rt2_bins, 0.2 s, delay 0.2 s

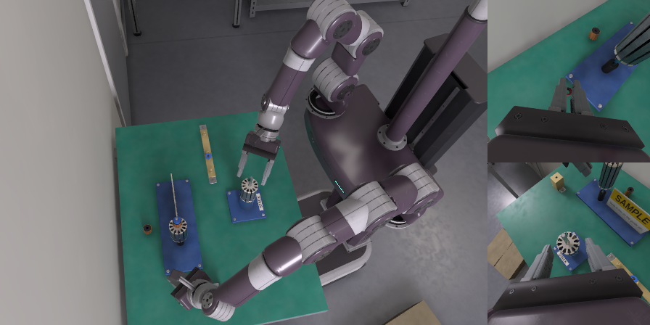R 366 -61 163, 44 46 -77, 73 -68 0, 63. L 663 100 44, 30 -63 -72, -90 -44 1, 14. Base. Camera 696 417 1225, -26 -43 -86, -91 40 8

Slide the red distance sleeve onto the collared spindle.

0 149 108 135 130 126 133 158 100 121 143 129 128 133 255 128 128 128
